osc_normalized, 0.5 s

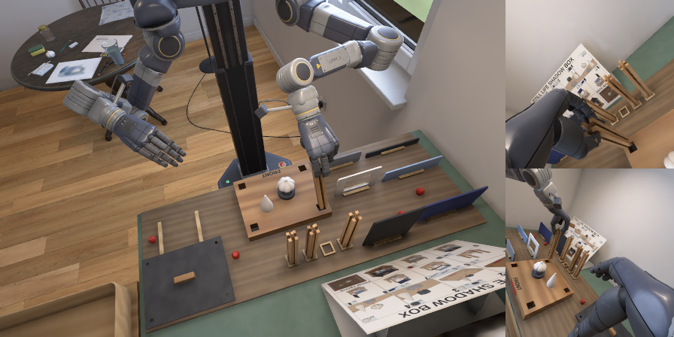R 410 -275 1157, 13 39 -91, 78 53 34, 96, tips 15 -12 123, 21 106 124, 4 106 125, -13 107 122, -28 104 102. L 567 82 1102, 14 12 -98, -99 2 -14, 17, tips 15 -30 124, 24 -63 125, 6 -63 125, -10 -42 56, -21 -41 51. Base. Camera 953 -127 1708, -59 7 -80, 27 95 -12

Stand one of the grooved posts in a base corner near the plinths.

[0.002, 0.000, -0.001, 0.000, 0.000, 0.000, -1.00, 0.000, 0.000, 0.000, 0.000, 0.000, 0.000, 0.000, 0.000, 0.000, 0.000, 0.000, 0.000, 0.000, 0.000, 0.000, -0.057, 0.004, -0.074, 0.008, -0.011, 0.000, 0.94, 0.000, 0.000, 0.000, 0.000, 0.000, 0.000, 0.000, 0.000, 0.000, -0.002, -0.004, -0.006, -0.003, -0.006, -0.006, 0.000, 0.000, 0.000]
